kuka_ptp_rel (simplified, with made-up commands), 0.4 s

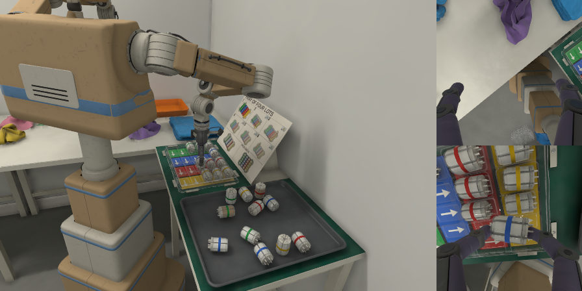R joints 66 57 -99 132 -73 -32 -47, 232 -304 92, 6 4 -100, -89 -46 -7, 46, tips 0 -32 146, 0 31 146. L joints 125 24 -111 90 -84 31 -117, 413 229 373, 0 0 -100, 0 -100 0, 126, tips 0 75 146, 0 -74 147. Torso joints 609. Base. Camera -631 -662 634, 85 28 -45, 34 -94 5

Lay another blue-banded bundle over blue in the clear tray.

R: PTP_REL {A1 10.21, A2 -18.77, A3 -4.74, A4 -22.76, A5 2.62, A6 13.81, A7 -9.93}
R: GRIP(30.8)
L: PTP_REL {A1 0.06, A2 0.10, A3 0.12, A4 0.31, A5 -0.02, A6 -0.05, A7 0.23}
